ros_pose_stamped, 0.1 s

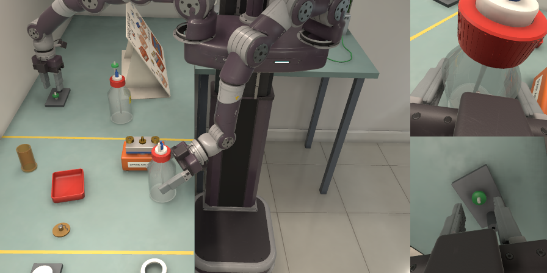R -80 -716 71, 0 1 -100, -25 -97 -1, 44. L 386 -282 71, 43 -82 -38, -88 -47 0, 84. Base. Camera 1201 -173 888, -78 2 -63, -1 100 4
right_pose: {position: {x: -0.0803, y: -0.7160, z: 0.0714}, orientation: {x: -0.992, y: 0.124, z: 0.000, w: 0.004}}
right_gripper: {position: 0.0443}
left_pose: {position: {x: 0.3859, y: -0.2824, z: 0.0713}, orientation: {x: 0.713, y: -0.426, z: 0.477, w: 0.288}}
left_gripper: {position: 0.0837}
base: {forward: 0.0000, left: 0.0000, turn_left: 0.000}

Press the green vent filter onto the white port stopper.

right_pose: {position: {x: -0.0792, y: -0.7158, z: 0.0712}, orientation: {x: -0.992, y: 0.124, z: 0.000, w: 0.005}}
left_pose: {position: {x: 0.3857, y: -0.2825, z: 0.0717}, orientation: {x: 0.713, y: -0.426, z: 0.477, w: 0.288}}
left_gripper: {position: 0.0735}
